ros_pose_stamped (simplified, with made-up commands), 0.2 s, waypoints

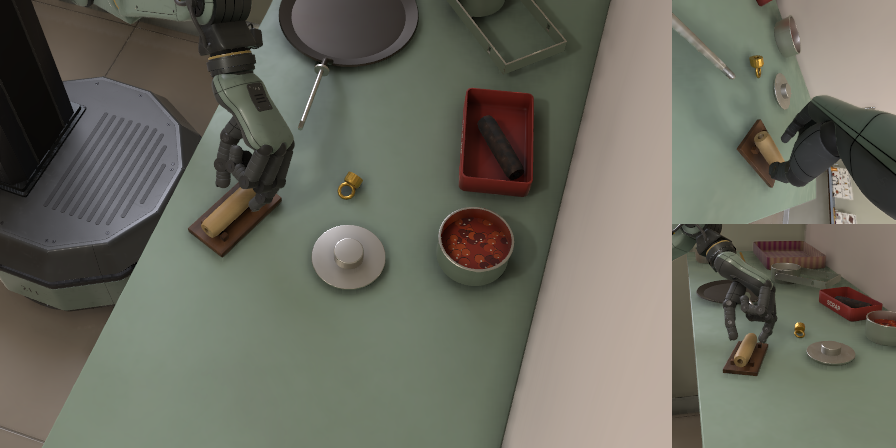R 626 -321 52, -17 -56 -81, 95 -31 1, 25, tips 19 25 149, 20 86 150, 8 53 90, -13 48 80. Camera 1009 -949 1122, -19 49 -85, 93 36 0
pose: {position: {x: 0.6256, y: -0.3214, z: 0.0517}, orientation: {x: 0.772, y: 0.557, z: -0.246, w: 0.186}}
gripper: {position: 0.0248}
thumb: {thumb_x: 0.0192, thumb_y: 0.0255, thumb_z: 0.1488}
index: {index_x: 0.0199, index_y: 0.0862, index_z: 0.1504}
middle: {middle_x: 0.0083, middle_y: 0.0526, middle_z: 0.0896}
ring: {ring_x: -0.0134, ring_y: 0.0483, ring_z: 0.0797}

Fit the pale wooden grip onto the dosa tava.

pose: {position: {x: 0.6231, y: -0.3272, z: 0.0425}, orientation: {x: 0.772, y: 0.555, z: -0.245, w: 0.189}}
gripper: {position: 0.0250}
thumb: {thumb_x: 0.0194, thumb_y: 0.0259, thumb_z: 0.1488}
index: {index_x: 0.0194, index_y: 0.0860, index_z: 0.1504}
middle: {middle_x: 0.0083, middle_y: 0.0525, middle_z: 0.0897}
ring: {ring_x: -0.0134, ring_y: 0.0485, ring_z: 0.0802}
